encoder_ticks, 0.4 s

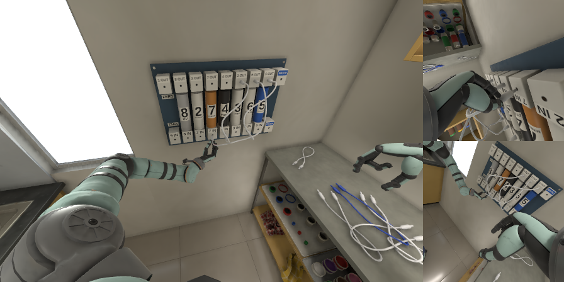R joints 74 65 -46 97 136 -86 18, 470 -153 1243, -16 14 -98, 51 86 4, 27, tips 12 12 105, 13 67 106, 5 37 62. L joints 43 63 -77 82 -67 -64 30, 587 364 1076, 68 14 72, -65 56 51, 2, tips 12 -30 105, 17 -45 105, 3 -43 106. Torso joints 362. Base. Head 32 34. Camera 83 47 1510, 69 44 -58, 53 -85 -2
2889,2785,1528,3146,3598,1071,2252,27,12,12,105,13,67,106,5,37,62,2532,2764,1177,2975,1289,1319,2388,2,12,-30,105,17,-45,105,3,-43,106,362,0,0,2048,2412,2435

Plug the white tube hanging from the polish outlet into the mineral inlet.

2889,2785,1528,3146,3598,1071,2251,27,12,12,105,12,66,106,5,37,63,2535,2747,1189,2961,1319,1325,2354,0,13,-39,102,17,-43,104,4,-39,104,362,0,0,2048,2412,2435
